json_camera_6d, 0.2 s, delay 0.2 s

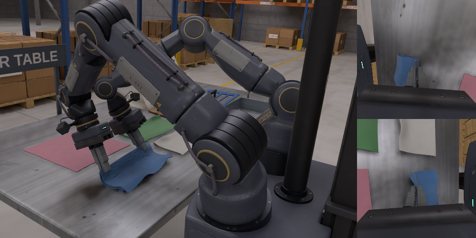R -118 91 1085, 46 84 28, 79 -24 -56, 4. L -206 137 940, 35 93 9, -79 24 56, 4. Base. Camera 491, 5 -94 -33
{"right": {"position": [-0.118, 0.091, 1.085], "rotation": [0.405, -0.479, 0.779, 0.792, -0.242, -0.560], "gripper": 0.004}, "left": {"position": [-0.206, 0.137, 0.940], "rotation": [-0.502, 0.261, -0.825, -0.793, 0.242, 0.559], "gripper": 0.004}, "base": [0.000, 0.000, 0.000]}

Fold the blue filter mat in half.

{"right": {"position": [-0.100, 0.072, 1.067], "rotation": [0.424, -0.483, 0.766, 0.820, -0.152, -0.551], "gripper": 0.002}, "left": {"position": [-0.188, 0.118, 0.923], "rotation": [-0.507, 0.257, -0.823, -0.819, 0.154, 0.553], "gripper": 0.000}, "base": [0.000, 0.000, 0.000]}
